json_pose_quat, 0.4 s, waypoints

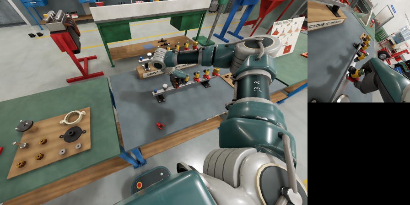R 502 -339 103, -18 -5 -98, -2 -100 5, 2, tips 15 35 124, 17 59 126, 7 45 63, -10 43 56, -22 42 51. Base. Camera 123 -33 555, 55 -22 -80, -37 -93 0
{"arm": {"position": [0.502, -0.339, 0.103], "rotation": [0.024, 0.996, -0.011, -0.090], "gripper": 0.002, "thumb": [0.015, 0.035, 0.124], "index": [0.017, 0.059, 0.126], "middle": [0.007, 0.045, 0.063], "ring": [-0.010, 0.043, 0.056], "little": [-0.022, 0.042, 0.051]}, "base": [0.000, 0.000, 0.000]}

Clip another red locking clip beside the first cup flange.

{"arm": {"position": [0.501, -0.338, 0.103], "rotation": [0.023, 0.995, -0.010, -0.092], "gripper": 0.004, "thumb": [0.015, 0.033, 0.124], "index": [0.017, 0.060, 0.126], "little": [-0.021, 0.042, 0.051]}, "base": [0.000, 0.000, -0.001]}
